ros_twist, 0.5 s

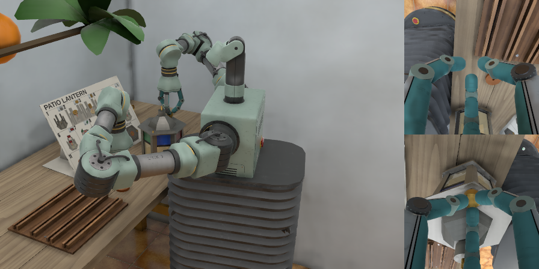R 307 -207 195, 0 -1 -100, -88 48 0, 12, tips 0 -13 142, 15 5 143, -10 7 143. L 336 236 159, 0 -1 -100, 90 44 0, 19, tips 0 18 146, 15 -9 146, -14 -9 147. Base. Camera -176 1331 854, 20 -88 -43, -97 -23 1

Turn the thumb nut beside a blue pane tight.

right_twist: {linear: {x: 0.000, y: -0.002, z: 0.003}, angular: {x: 0.00, y: 0.00, z: 0.00}}
right_gripper: {position: 0.040}
right_thumb: {thumb_x: 0.000, thumb_y: -0.014, thumb_z: 0.002}
right_index: {index_x: 0.011, index_y: 0.007, index_z: 0.002}
right_middle: {middle_x: -0.013, middle_y: 0.006, middle_z: 0.003}
left_twist: {linear: {x: 0.000, y: -0.002, z: 0.000}, angular: {x: 0.00, y: 0.00, z: 0.00}}
left_gripper: {position: 0.019}
left_thumb: {thumb_x: 0.000, thumb_y: 0.000, thumb_z: 0.000}
left_index: {index_x: 0.000, index_y: 0.000, index_z: 0.000}
left_middle: {middle_x: 0.000, middle_y: 0.000, middle_z: 0.000}
cmd_vel: {linear: {x: 0.000, y: 0.000}, angular: {z: 0.000}}
